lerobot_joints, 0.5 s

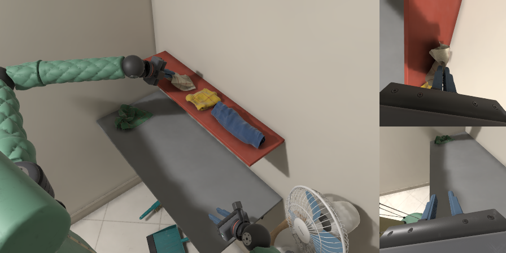R joints 63 47 -86 122 -84 33 -36, 581 37 156, -6 84 -53, 100 7 0, 28. L joints 88 90 -87 120 51 -47 -41, 742 581 394, 84 5 -55, 55 3 84, 4. Torso joints 748. Base. Camera 208 -330 1164, 39 57 -72, 82 -57 0
{"right_j1.pos": 62.7, "right_j2.pos": 47.0, "right_j3.pos": -85.9, "right_j4.pos": 121.6, "right_j5.pos": -84.2, "right_j6.pos": 33.4, "right_j7.pos": -36.3, "right_grip.pos": 26, "left_j1.pos": 88.4, "left_j2.pos": 89.9, "left_j3.pos": -86.6, "left_j4.pos": 119.8, "left_j5.pos": 51.4, "left_j6.pos": -46.5, "left_j7.pos": -40.9, "left_grip.pos": 4, "t1.pos": 748.4, "forward.pos": 0.0, "left.pos": 0.0, "turn_left.pos": 0.0}

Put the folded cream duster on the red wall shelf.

{"right_j1.pos": 62.7, "right_j2.pos": 46.9, "right_j3.pos": -85.9, "right_j4.pos": 121.6, "right_j5.pos": -84.1, "right_j6.pos": 33.4, "right_j7.pos": -36.4, "right_grip.pos": 26, "left_j1.pos": 87.5, "left_j2.pos": 91.0, "left_j3.pos": -87.1, "left_j4.pos": 121.0, "left_j5.pos": 48.5, "left_j6.pos": -44.9, "left_j7.pos": -38.7, "left_grip.pos": 0, "t1.pos": 748.5, "forward.pos": -0.1, "left.pos": 0.0, "turn_left.pos": 0.0}
